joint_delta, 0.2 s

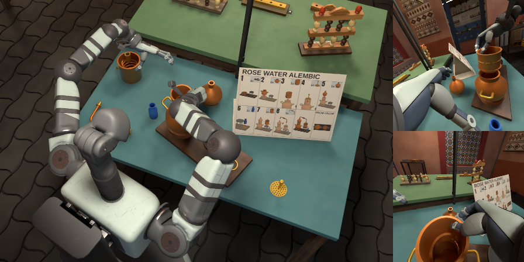R joints 135 5 63 102 51 13 52, 550 78 251, 28 62 -73, 89 -45 -4, 0, tips 12 36 104, 16 46 104, 3 47 104, -10 43 102. L joints 118 42 48 54 24 -76 -69, 572 265 236, -34 -46 -82, -67 73 -14, 81, tips 13 31 89, 18 -110 90, 3 -110 91, -11 -111 88. Torso joints 593. Base. Camera -186 -435 1427, 44 29 -85, 57 -82 1

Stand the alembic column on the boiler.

R497493503493496500500500t507534478i501482491m501488493r501495498 L501501500502500501500499t500500500i500499501m500500500r501501501
